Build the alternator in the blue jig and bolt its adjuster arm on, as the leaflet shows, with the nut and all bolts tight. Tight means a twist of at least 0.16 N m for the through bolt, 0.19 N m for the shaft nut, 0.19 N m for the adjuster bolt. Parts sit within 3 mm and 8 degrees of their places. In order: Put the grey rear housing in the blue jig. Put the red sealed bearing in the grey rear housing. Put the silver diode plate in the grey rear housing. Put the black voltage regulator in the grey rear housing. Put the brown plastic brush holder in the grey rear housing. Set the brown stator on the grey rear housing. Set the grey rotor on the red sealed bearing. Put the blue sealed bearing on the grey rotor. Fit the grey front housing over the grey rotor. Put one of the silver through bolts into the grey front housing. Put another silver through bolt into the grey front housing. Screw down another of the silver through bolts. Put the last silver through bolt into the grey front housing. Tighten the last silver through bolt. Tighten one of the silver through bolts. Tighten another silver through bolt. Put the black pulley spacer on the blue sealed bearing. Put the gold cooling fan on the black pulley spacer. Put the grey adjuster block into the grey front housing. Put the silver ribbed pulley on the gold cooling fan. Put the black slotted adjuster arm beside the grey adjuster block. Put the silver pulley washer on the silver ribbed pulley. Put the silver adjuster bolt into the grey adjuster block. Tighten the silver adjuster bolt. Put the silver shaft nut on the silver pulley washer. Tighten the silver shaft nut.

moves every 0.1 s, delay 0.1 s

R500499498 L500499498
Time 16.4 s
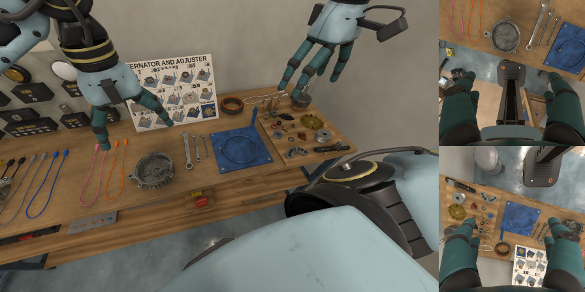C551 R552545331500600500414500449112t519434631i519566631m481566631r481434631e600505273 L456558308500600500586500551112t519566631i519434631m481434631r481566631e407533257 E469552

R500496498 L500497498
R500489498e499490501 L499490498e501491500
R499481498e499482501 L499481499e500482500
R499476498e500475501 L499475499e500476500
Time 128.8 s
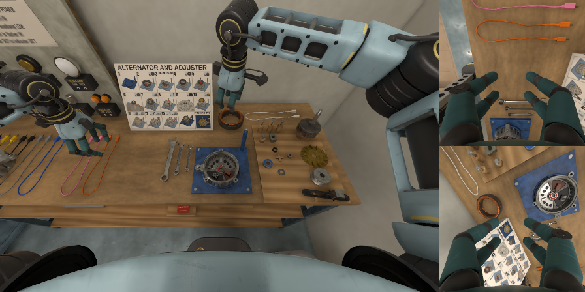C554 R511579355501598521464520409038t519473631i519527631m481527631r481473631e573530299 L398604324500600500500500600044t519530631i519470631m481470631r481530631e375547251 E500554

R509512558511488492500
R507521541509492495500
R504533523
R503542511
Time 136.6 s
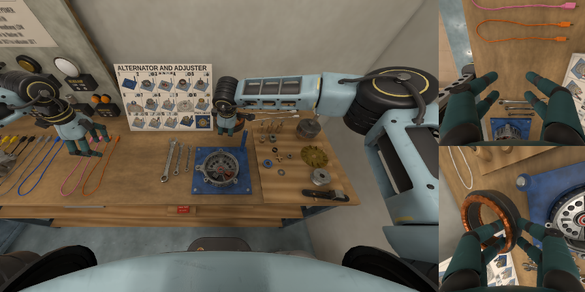C554 R508613352506594534481534408014t517485630i519515630m481515630r481485630e573543301 L397605324500600500500500600044t519530631i519470631m481470631r481530631e375547250 E500554

R477498443e487493501
R485498439e492493500
R493499435501501499500e496494500
R498499433e496496500
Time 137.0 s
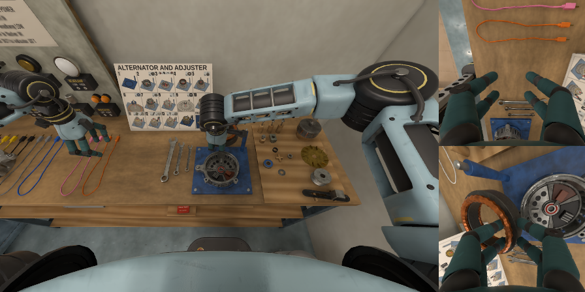C554 R501613333507594534481534408013t517485630i519515630m481515630r481485630e570540302 L398605324500600500500500600044t519530631i519470631m481470631r481530631e375547250 E500554

R500499435e496496500
R500500439502501500500e492496500
R500503450e491500501
R501506462e489502501
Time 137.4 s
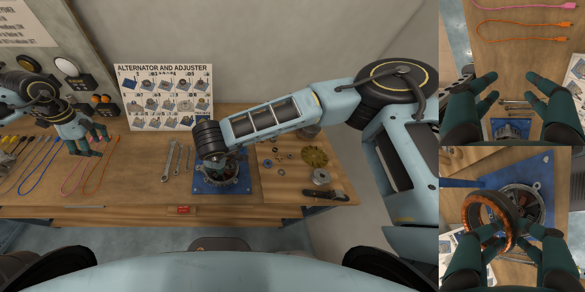C554 R500614313507594534480534408013t517485630i519515630m481515630r481485630e569539302 L398605324500600500500500600044t519530631i519470631m481470631r481530631e375547251 E500554

R501508476e490503501
R501508487e493503501
Re496503501
hold
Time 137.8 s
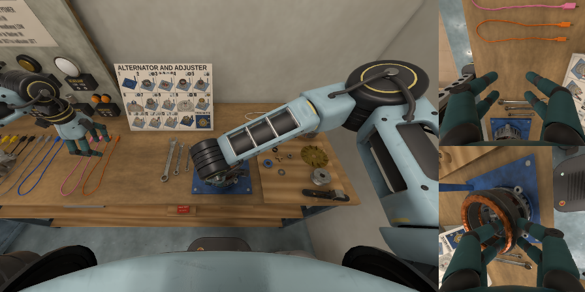C554 R500617306507594534480534408013t517485630i519515630m481515630r481485630e567540302 L398605324500600500500500600044t519530631i519470631m481470631r481530631e375547251 E500554

hold
R501497498
hold
R501497498503500499500
Rt502529482i499459470m499459469r499541469
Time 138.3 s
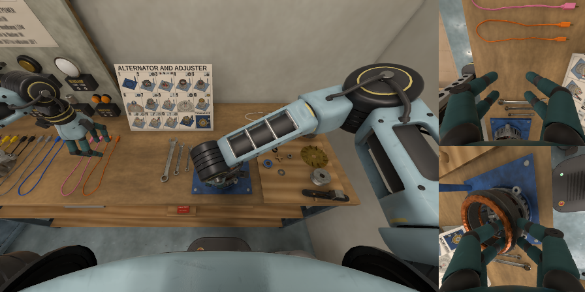C554 R500619306507594533480534408013t517485630i519515630m481515630r481485630e567542302 L398605324500600500500500600044t519530631i519470631m481470631r481530631e375547251 E500554

Ri499460470m499459469r499541469
Ri499459470m499459469r499541469
R501496499503500500500t501529483i499459471m499459470r499541469
R501498499505500500500i499459471m499459470r499541469
R501501498507500499500i499459471m499459470r499541469
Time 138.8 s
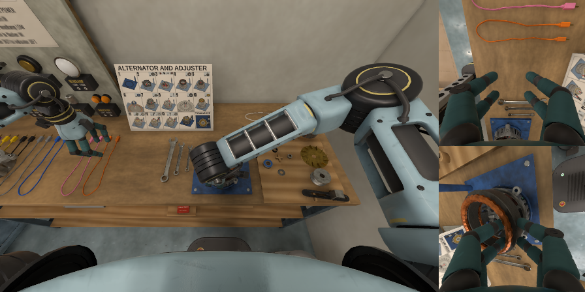C554 R500619306507594534480535409014t518485630i519515630m481515630r481485630e567542302 L398605324500600500500500600044t519530631i519470631m481470631r481530631e375547251 E500554

R500504498510501499500i499459471m499459470r499541469
R500507498512501499500i499459471m499459470r499541469
R500509498514501500500i499459471m499459470r499541469
R500508497513500500500i499459471m499459470r499541469
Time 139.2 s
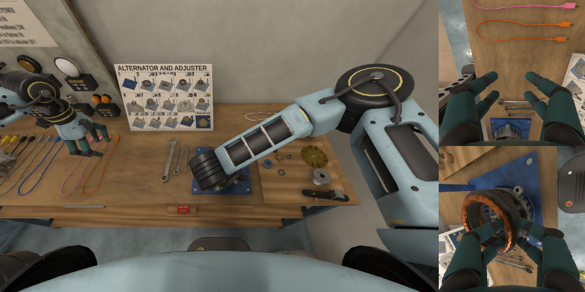C554 R500621306508591541479542412014t518485630i519515630m481515630r481485630e564542303 L398605324500600500500500600044t519530631i519470631m481470631r481530631e375547251 E500554

R500507497512500500500i499459471m499459470r499541469
R500505497509500499500i499459471m499459470r499541469e486503500
R500504497i499459471m499459470r499541469e489500500
R501503498504501499500i499459471m499459470r499541469e492500500
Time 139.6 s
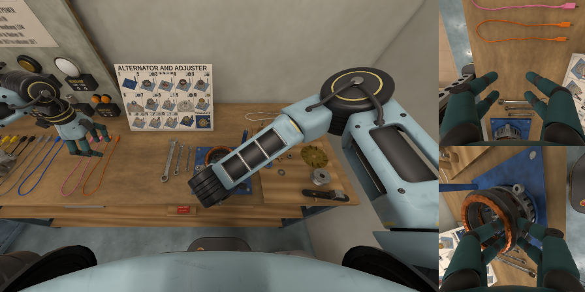C554 R500624306508585551479552417014t518485630i519515630m481515630r481485630e559544303 L398605324500600500500500600044t519530631i519470631m481470631r481530631e375547251 E500554

R501503498i499459471m499459470r499541469
R501503498i499459471m499459470r499541469
R501502498i499459471m499459470r499541469
Ri499459471m499459470r499541469
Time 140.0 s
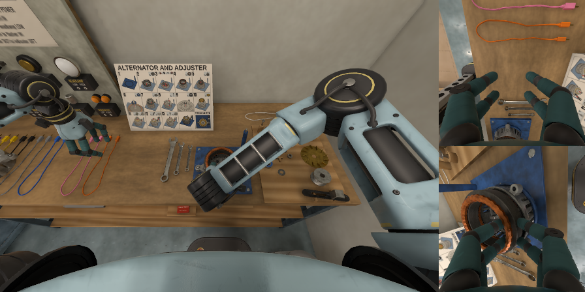C554 R500626306509584553479553418014t518485630i519515630m481515630r481485630e558544303 L398605324500600500500500600044t519530631i519470631m481470631r481530631e375547251 E500554

Ri499459471m499459470r499541469
Ri499459471m499459470r499541469
Ri498459471m499459470r499541469
Ri498459471m498459470r499541469
Ri498459471m498459470r499541469
R501500499500500500500t501523488i499467480m499466480r499534479
R501499499t500508497i499488495m499487495r499513495
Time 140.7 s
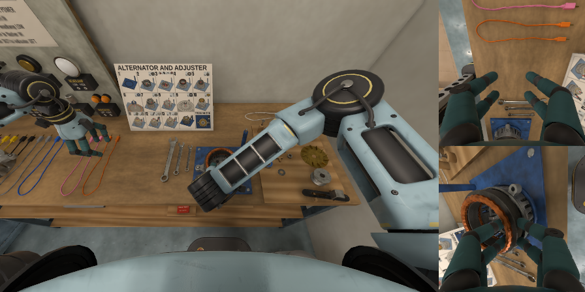C554 R500627306509585553479553418014t518485630i519515630m481515630r481485630e557545303 L398605324500600500500500600044t519530631i519470631m481470631r481530631e375547251 E500554

Rt500499500i500501500m500501500r500499500
Rt500497500i500504500m500503500r500497500
Rt500496500i500506501m500505500r500495500
Rt501494500i500508501m500507500r500493500
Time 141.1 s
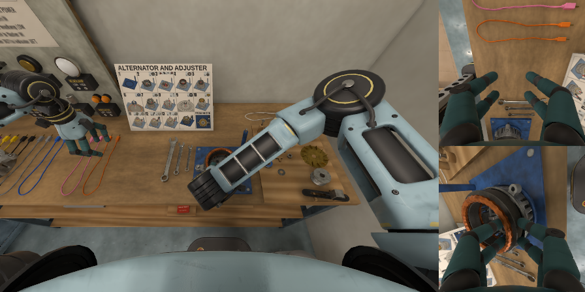C553 R500627307509585552479553418019t518482631i519516630m481517630r481482631e558545303 L398605325500600500500500600044t519530631i519470631m481470631r481530631e375547251 E500554

Rt501494500i500509501m500508500r500493500
Rt500496500i500511502m500509501r500496500
R501500499i500511502m500509501
R501497498i500512502
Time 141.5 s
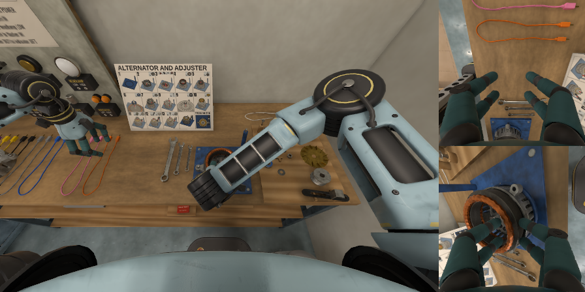C553 R500626307509584553479553418027t519476631i519519629m481521630r481476631e558545303 L398605325500600500500500600044t519530631i519470631m481470631r481530631e375547251 E500554

R501492498i500513502m500509502
R501483498i500512502m500508502
R501475498i500506502m500500501
R501474498i500497500m500496500
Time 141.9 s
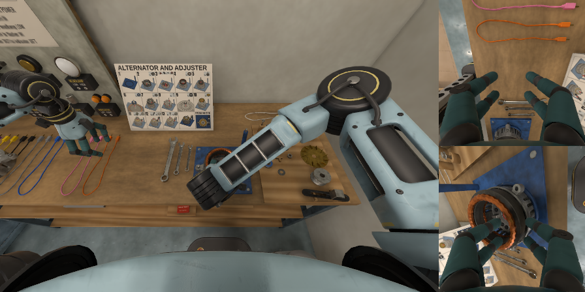C553 R500623307509585553479553418038t518476631i519530631m481529631r481476631e558543303 L398605325500600500500500600044t519530631i519470631m481470631r481530631e375547251 E500554

R501479499i500494500
Ri500494499
R501494499
hold
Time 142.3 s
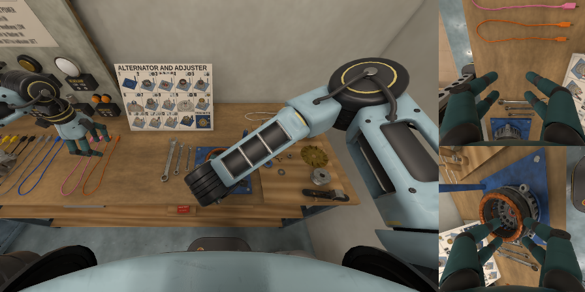C553 R500617307509585552479553418034t518476631i519526631m481525631r481476631e560540303 L398605325500600500500500600044t519530631i519470631m481470631r481530631e375547251 E500554

hold
Ri500499500
hold
R501501499
R501503500499499500500
R502507500497499500500
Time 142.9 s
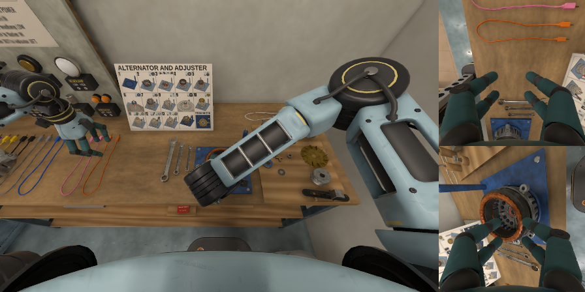C553 R500617306509585553479553418032t518476631i519524631m481525631r481476631e560540303 L398605325500600500500500600044t519530631i519470631m481470631r481530631e375547251 E500554

R502513500495498501500
R502516500494498501500
R502517500493498501500e504506500
R502515500494498500500e505505501
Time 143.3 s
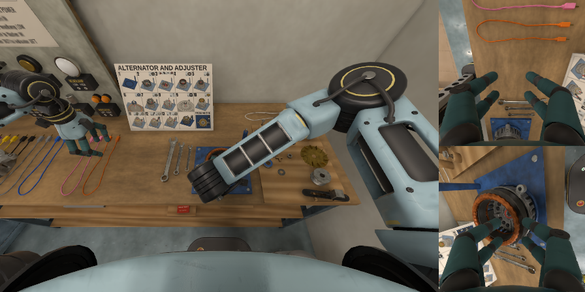C553 R500621307508587548480549415032t518476631i519524631m481525631r481476631e562542303 L398605325500600500500500600044t519530631i519470631m481470631r481530631e375547251 E500554

R502512500e503504501
R501509499498499500500
R501509499
R501508498
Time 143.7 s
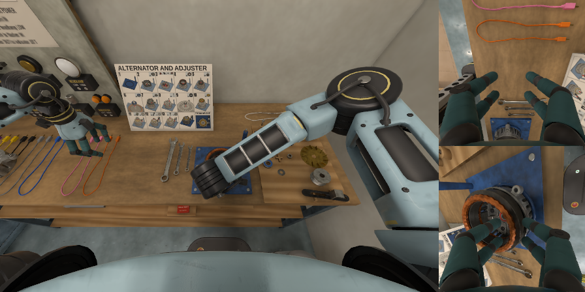C553 R500625307507589544482545412032t518476631i519524631m481525631r481476631e562544303 L398605325500600500500500600044t519530631i519470631m481470631r481530631e375547251 E500554

R501507499
R501504499
hold
Rm500499500
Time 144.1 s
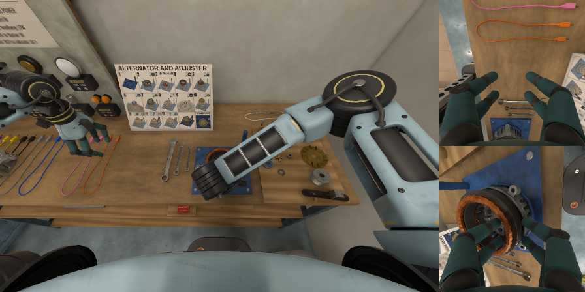C553 R500628307507590544482544412032t518476631i519524631m481525631r481476631e562545303 L398605325500600500500500600044t519530631i519470631m481470631r481530631e375547251 E500554

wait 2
Rt500504500i500496500r500504500
hold
R501500500500500500500i500496500r500504500
Rt500504500i500495500r500504500
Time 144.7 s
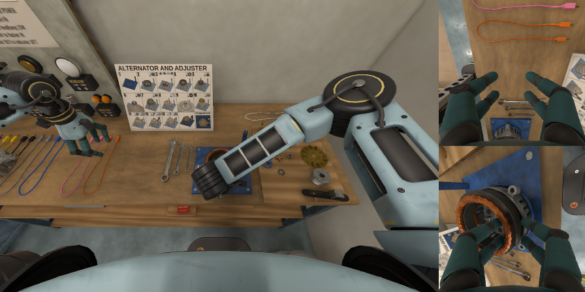C553 R500628307507590544482544412028t518479631i519523631m481524631r481479631e562545304 L398605325500600500500500600044t519530631i519470631m481470631r481530631e375547252 E500554

Rt500504500r500504500
Ri500499500r500504501
Rt501500500i500498499m500498499r500501500
Rt500511496i500479492m500479493r500519493
R501501500t500523489i500462480m500463481r500535480
Rt500530482i500453468m500457472r500543468
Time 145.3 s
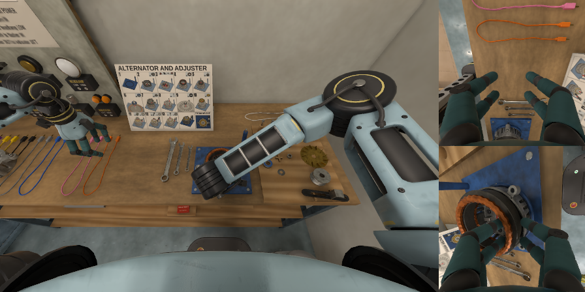C553 R500628307507590543482544412022t518483630i519521631m481521630r481483631e562545304 L398605325500600500500500600044t519530631i519470631m481470631r481530631e375547252 E500554

Rt500528483i500454469
hold
Rt501522487m500460473r500536473
Rt501523487i500458471m500460474
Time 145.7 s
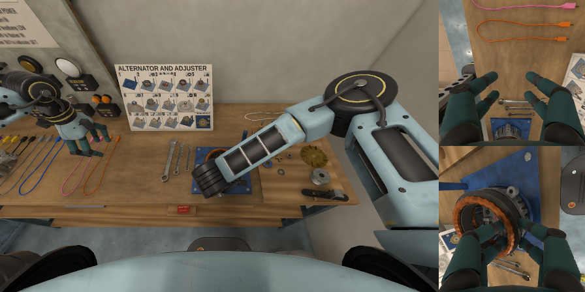C553 R500628307507590542482543411014t518487628i519517630m481518629r481488629e562545304 L398605325500600500500500600044t519530631i519470631m481470631r481530631e375547252 E500554

hold
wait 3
R500501500
R500501498
R500501497
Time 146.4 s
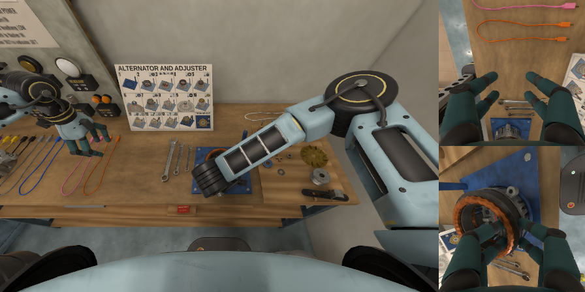C553 R500628306507591542482542411014t518487628i519517630m481517629r481487629e562545304 L398605325500600500500500600044t519530631i519470631m481470631r481530631e375547252 E500554

hold
R500501496
hold
R500501497m500462475r500538472
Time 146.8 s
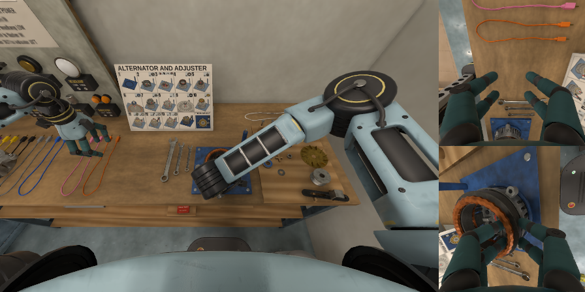C554 R500628306507590542482543411014t518486628i519517630m481516629r481487629e562545303 L398605325500600500500500600044t519530631i519470631m481470631r481530631e375547251 E500554

hold
R500501498
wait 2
Rt501513494i500477488m500479490r500522488
R500500498t499500500i500499500m500501500r500501500
Rt500498500i500502500m500502500r500498500
